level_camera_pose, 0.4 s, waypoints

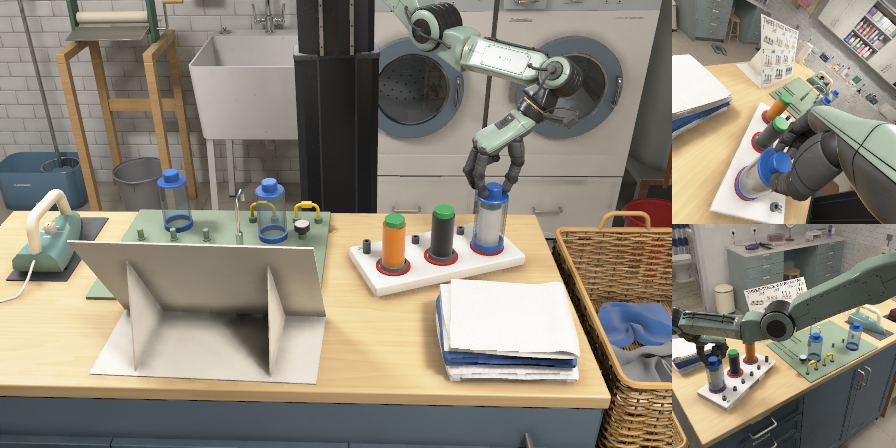R 329 679 1299, 0 100 -1, -99 0 -12, 32, tips 18 29 149, 32 80 151, 8 81 150, -13 52 68. Camera 1725, -1 51 86, 100 2 0
R582670575500600499401500488032t500500500i500500500m500500500r500500500

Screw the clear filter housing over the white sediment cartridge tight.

R582670574501600500402501481040t501495500i500505500m500505500r500499500
